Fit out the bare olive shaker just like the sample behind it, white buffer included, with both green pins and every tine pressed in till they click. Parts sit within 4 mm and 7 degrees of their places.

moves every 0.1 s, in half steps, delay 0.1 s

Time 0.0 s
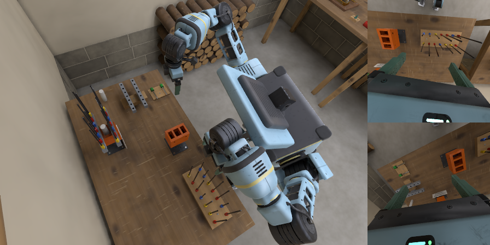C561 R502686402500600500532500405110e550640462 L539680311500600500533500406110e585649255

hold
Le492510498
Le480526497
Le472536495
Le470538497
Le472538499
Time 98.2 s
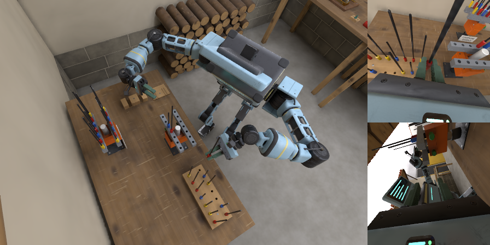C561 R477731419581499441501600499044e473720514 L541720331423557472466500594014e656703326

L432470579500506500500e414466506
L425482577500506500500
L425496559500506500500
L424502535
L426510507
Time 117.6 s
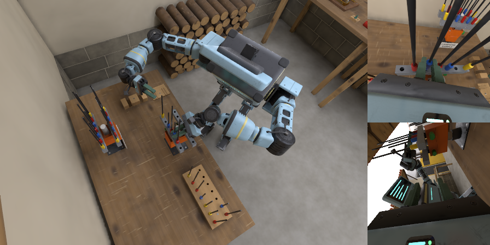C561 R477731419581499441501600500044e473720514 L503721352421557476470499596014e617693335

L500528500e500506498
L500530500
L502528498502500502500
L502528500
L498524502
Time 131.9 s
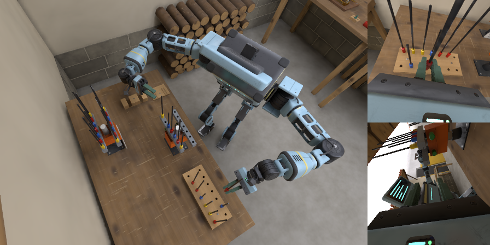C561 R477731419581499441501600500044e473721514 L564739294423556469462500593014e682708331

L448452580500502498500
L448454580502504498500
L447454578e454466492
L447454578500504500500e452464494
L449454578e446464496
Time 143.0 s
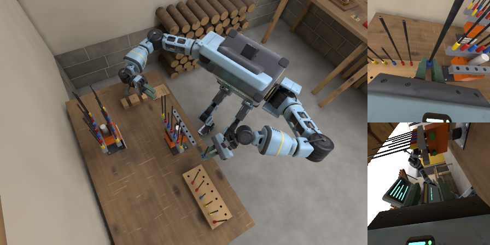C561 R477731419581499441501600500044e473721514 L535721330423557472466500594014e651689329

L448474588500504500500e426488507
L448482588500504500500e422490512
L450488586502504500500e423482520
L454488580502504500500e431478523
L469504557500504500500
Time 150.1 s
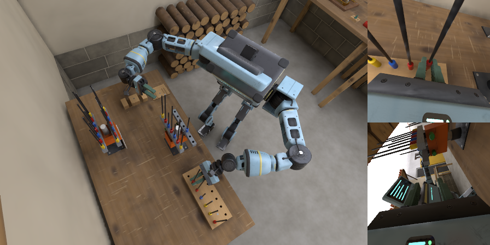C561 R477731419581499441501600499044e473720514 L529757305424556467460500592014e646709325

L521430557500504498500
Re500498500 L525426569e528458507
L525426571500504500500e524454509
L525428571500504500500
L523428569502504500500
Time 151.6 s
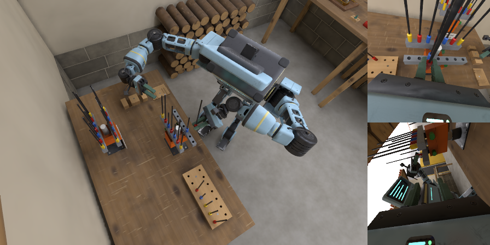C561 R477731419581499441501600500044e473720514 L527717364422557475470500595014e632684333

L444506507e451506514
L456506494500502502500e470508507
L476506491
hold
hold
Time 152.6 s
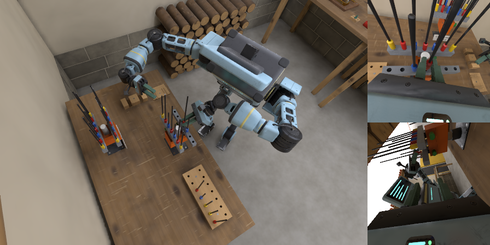C561 R477731419581499441501600500044e473720514 L514719367421557476471499596014e621685336

L500524500
L500528500
L500530502
L500526502
L500526500
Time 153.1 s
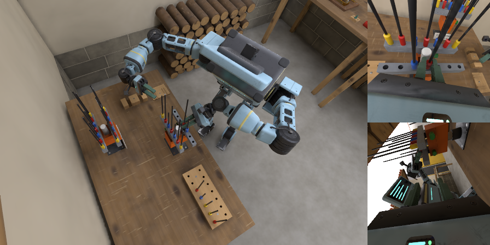C561 R477731419581499441501600499044e473720514 L514724367420555476470500596014e620689335

hold
L500514500e498492504
L500502500e498488506
L498500502
L500500502
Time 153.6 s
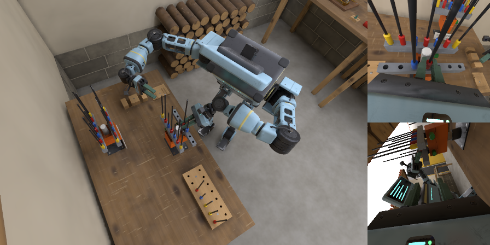C561 R477731419581499441501600500044e473720514 L514724367421556476471500596014e620688335

hold
hold
L500500502500500498510
hold
hold
hold
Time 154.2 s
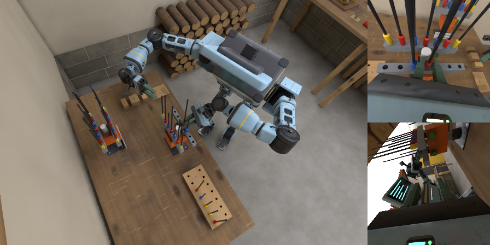C561 R477731419581499441501600500044e473720514 L514725367422557476471500596024e619688336

L504496500
L520486505
L538474506
L557476485
L568488461500498500503e579498476
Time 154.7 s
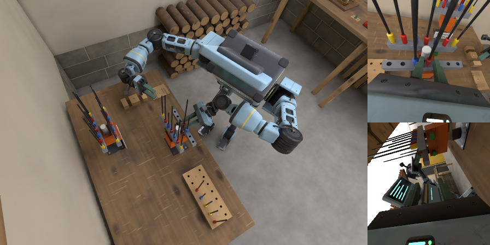C561 R477731419581499441501600500044e473720514 L518722368422557476470500596024e623686335

L573502435e595512474
L570512421500496500500e601526473
L566522413e601532479
L560526413500496500500e593536486
L550536410500494500500e582540490
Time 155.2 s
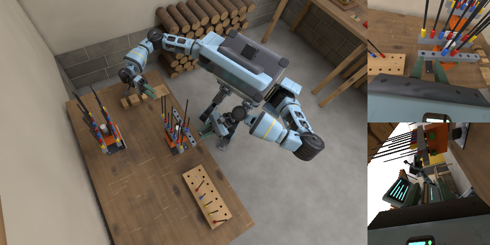C561 R477731419581499441501600500044e473720514 L537722351422557474468500595027e647690329

L536548408e564540495
L520560409500496500500
L510564411500496500500
L506568414500496500500
L504570412500496500500
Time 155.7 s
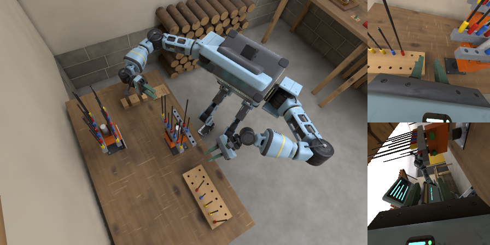C561 R477731419581499441501600500044e473720514 L545736327423557471465500594027e663702327

L504570414500494500500e502534496
L502570416e498526498
Re500498498 L495564424498496500500e486524495
L487558437e478522495
L478554459500498500500e468528493
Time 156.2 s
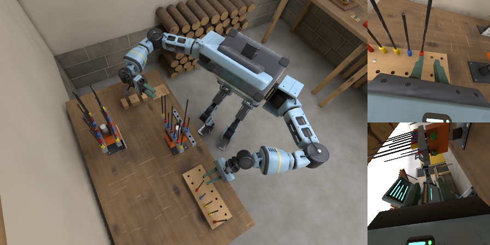C561 R477730419581499441501600499044e473719514 L545753304424556468461500592027e663710326

L469532477e468516495
L480520491
hold
hold
hold
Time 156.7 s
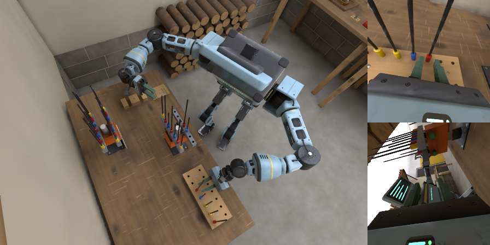C561 R477731419581499441501600500044e473720514 L540762298424557467460500592027e657714325

L486510495
L473520489
L467524487
L471518487
L484510493
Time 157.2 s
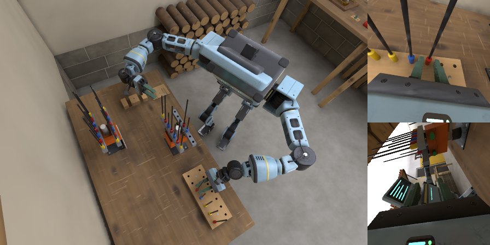C561 R477731419581499441501600500044e473720514 L535766296424557467460500592027e650716324

hold
L500500500
L500500500500500500474
hold
hold
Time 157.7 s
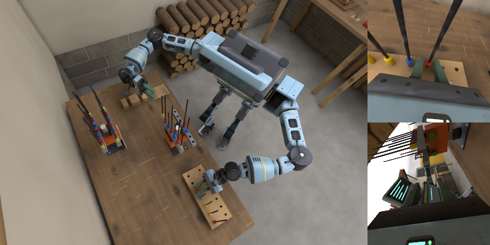C561 R477731419581499441501600500044e473720514 L534767295424557467460500592014e649717324

hold
L500496500
L500478500
L500456500e506468502
L502440506e506460502
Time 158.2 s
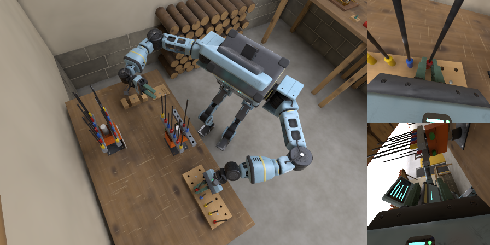C561 R477731419581499441501600500044e473720514 L534764295424556467460500592014e650714324

L503434516e508462502
L508436540500502498500e518466503
L511432566500504500500e524464505
L512430578500504500500
L514438581
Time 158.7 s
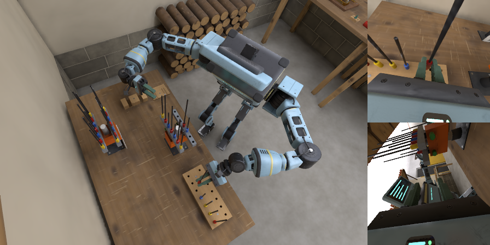C561 R477731419581499441501600499044e473719514 L535747303424556468462500592014e653706325

L512438580500504500500
L512436580500504500500
L512436582502504500500e502460510
L510436582502504500500e499454512
L502444586500504498500
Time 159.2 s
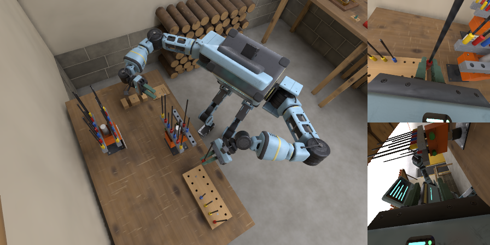C561 R477731419581499441501600500044e473720514 L539730325423556471464500593014e657698327

L490450589500504498500
L474466591
L462480594500502500500e434464511
L454486592500504500500e423464518
L452490592
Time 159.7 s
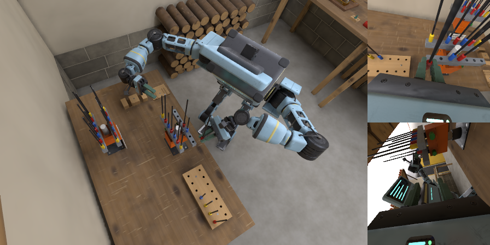C561 R477731419581499441501600499044e473720514 L534719352422557473467500594014e642685331

L450492590500502500500e407496518
L450494590500504502500
L450494590
L450492584500502500500
L445496561500502500500e428488539
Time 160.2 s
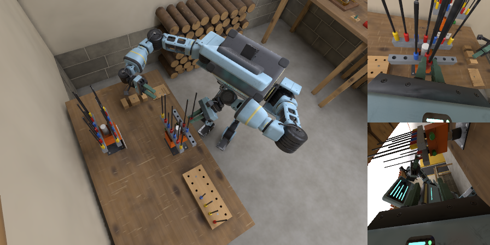C561 R477731418581499441501600500044e473720514 L522717374422557475470500595014e622684336

L439504533e443498531
L444508507e459504522
L456508492
L478502491
L494502498
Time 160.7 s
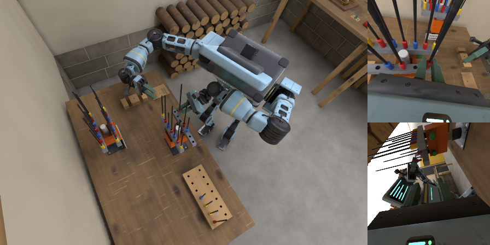C561 R477731419581499441501600500044e473720514 L507718381422557476470500595014e608683344

L500500500
hold
hold
L500504500502500500500
L502508502
L502514502
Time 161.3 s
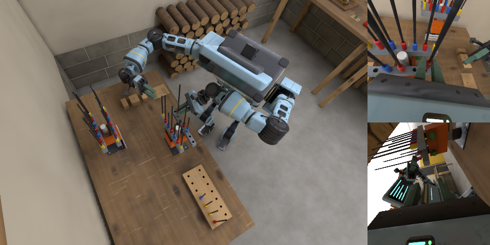C561 R477731419581499441501600500044e473720514 L506719381422557476470499596014e608684344

L500518500
L498524500
L500530500
L500532502498500500500
L498532504496500498500
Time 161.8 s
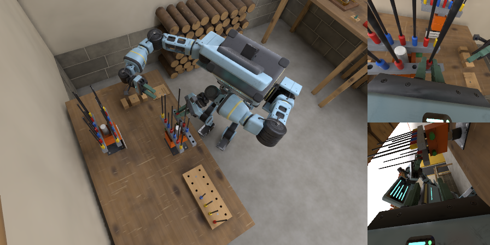C561 R477731419581499441501600500044e473720514 L507724381421557476470499596014e607687343

L498528504
L500524502
L500510500506502496500
L502498498508502498500e508494498
L502496498
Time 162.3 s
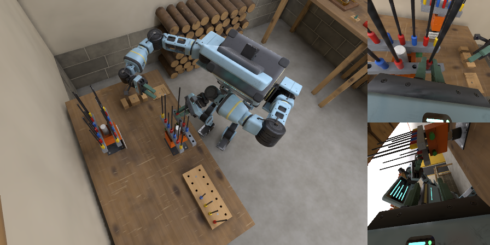C561 R477731419581499441501600500044e473720514 L506725381421556475471501596014e606688343

L502496500
L500498502
hold
L500498502502500500510
hold
hold
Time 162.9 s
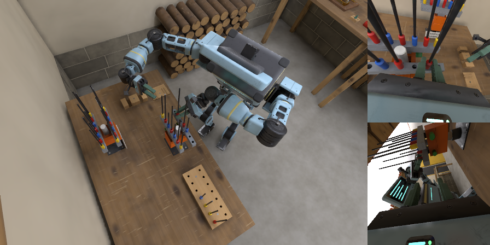C561 R477731419581499441501600500044e473720514 L507724381421557477471499596023e607687343

hold
L504498500
L518486505
L538476506
L555476487498498500500
L564484461
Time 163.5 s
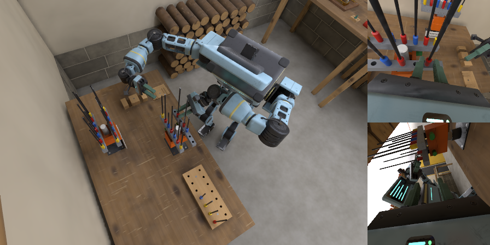C561 R477731419581499441501600500044e473720514 L511721382421557477471498596024e610685342

L565496435500498498500e584502460
L564506419500498498503e596512458
L564510413500496500500e598522462
L564512413e601528467
L562512411500498500500e601528475
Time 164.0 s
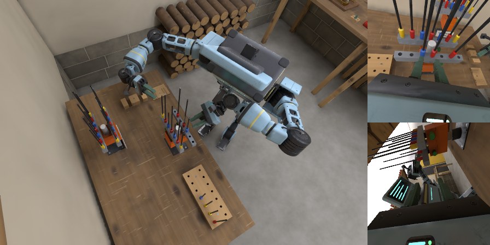C561 R477731419581499441501600500044e473720514 L528721365422557475469499595027e632687332

L562514411e599530483
L556520409500496498500e592534488
L548528408e582534494
L538536406498496500500
L532542404
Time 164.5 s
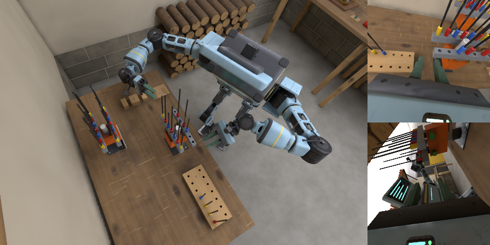C561 R477731419581499441501600500044e473720514 L544726338423557473466499594027e661698327

L524548405500496500500
L520552405e534532500
Re500500500 L518552407500498500500e526524501
L520552407498496500500e522522501
L520554407e514522499
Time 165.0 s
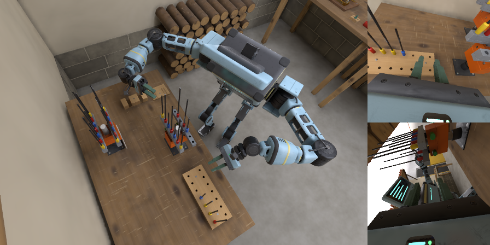C561 R477731419581499441501600499044e473719514 L550738316423557471464499593027e669705327

L518548407
L518552407500496500500
L516552409
L508552418
L497548430498498500500
